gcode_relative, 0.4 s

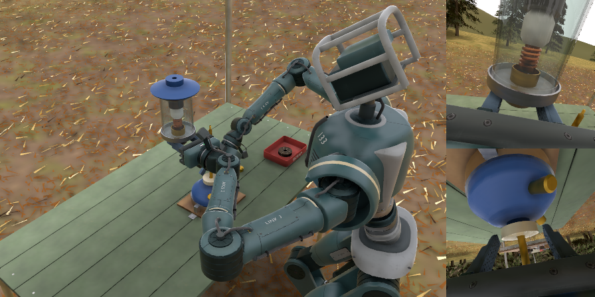R 492 -53 112, 26 72 -64, -94 35 2, 74. L 522 107 362, 91 -42 0, -42 -91 0, 46. Base. Camera 16 1013 1015, 31 -77 -56, -93 -37 0

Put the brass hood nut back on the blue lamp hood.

T1 G91 G1 X-10.2 Y-28.1 Z23.8 A-0.5 B-0.1 C0.5 S73.5
T2 G91 G1 X0.0 Y0.0 Z0.0 A0.0 B0.0 C0.0 S36.4
